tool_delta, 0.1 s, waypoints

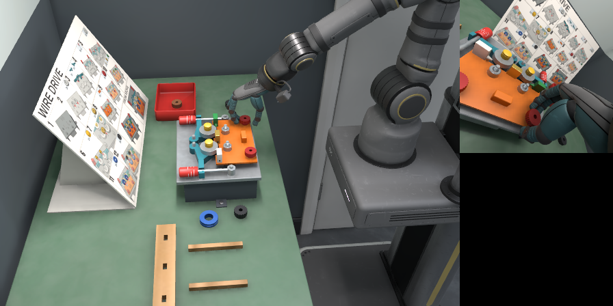R 38 659 880, 1 100 0, -96 1 29, 31, tips 13 17 105, 20 61 106, 5 61 105. Base. Camera 1583, 0 66 76, 100 0 0

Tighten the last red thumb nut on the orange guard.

R499502498498499389499t500500500i500501500m499499500 B499500500
